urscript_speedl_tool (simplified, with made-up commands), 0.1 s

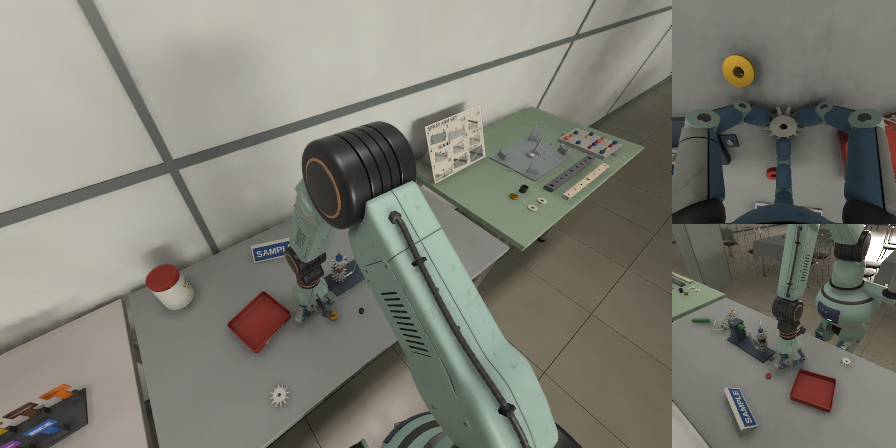R -70 753 374, 0 100 -1, -100 0 -4, 34, tips 0 -26 132, 22 12 132, -22 12 132. Base. Camera 755, 0 73 69, 100 0 0

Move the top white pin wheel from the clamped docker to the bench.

speedl(in_tool([-0.002, 0.001, 0.007, 0.00, 0.00, 0.00]), a=5)
rq_move(220)
set_thumb([0.000, -0.055, 0.019])
set_index([0.061, 0.033, 0.026])
set_middle([-0.057, 0.034, 0.019])
set_base([0.000, 0.000, 0.00])
